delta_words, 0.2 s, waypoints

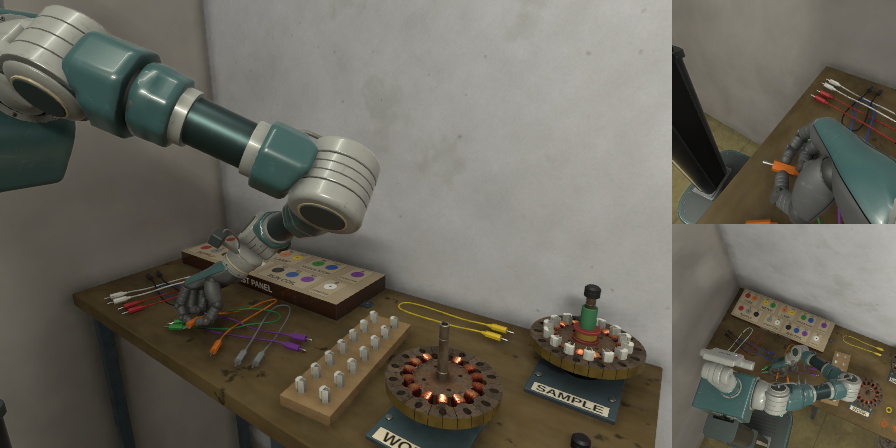R -288 407 722, -21 88 -42, -89 0 45, 2, tips 18 34 106, 19 57 108, 7 44 67, -10 42 60, -22 40 54. Base. Camera 439, -1 28 96, 100 3 0

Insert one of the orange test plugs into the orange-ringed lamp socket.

R up 30 tipaway 0 close 2t500504498i500495497m500500498r499500498l500501498 B499500500
